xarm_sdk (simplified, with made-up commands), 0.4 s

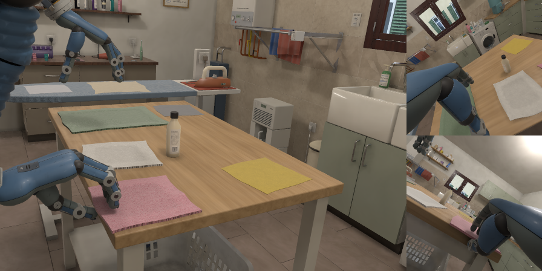R 597 -67 13, 68 0 -73, 73 0 68, 31, tips 26 47 198, 37 104 200, 7 103 200, -22 104 194. L 699 414 228, 0 0 -100, -100 0 0, 154, tips 26 17 196, 37 -167 198, 7 -168 200, -22 -169 194. Camera 423 -839 448, 48 82 -31, 87 -48 7
right.set_servo_cartesian([596.9, -66.6, 12.5, 137.1, 0.0, 90.0])
right.set_gripper_position(170)
right.move_thumb(26.4, 47.1, 198.2)
right.move_index(36.7, 104.2, 199.5)
right.move_middle(7.2, 103.3, 199.6)
right.move_ring(-21.8, 104.4, 193.7)
left.set_servo_cartesian([698.6, 413.9, 227.6, 179.9, -0.1, -90.0])
left.set_gripper_position(850)
left.move_thumb(26.4, 17.3, 196.4)
left.move_index(37.1, -167.1, 198.5)
left.move_middle(7.1, -167.7, 199.6)
left.move_ring(-22.1, -168.6, 193.7)

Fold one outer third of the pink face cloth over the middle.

right.set_servo_cartesian([596.4, -66.4, 26.6, 137.4, 0.1, 90.0])
right.set_gripper_position(92)
right.move_thumb(26.5, 54.7, 198.2)
right.move_index(36.7, 96.8, 199.6)
right.move_middle(7.3, 95.2, 199.7)
right.move_ring(-21.8, 96.3, 193.8)
left.set_servo_cartesian([698.5, 413.9, 227.8, 179.9, -0.1, -90.0])
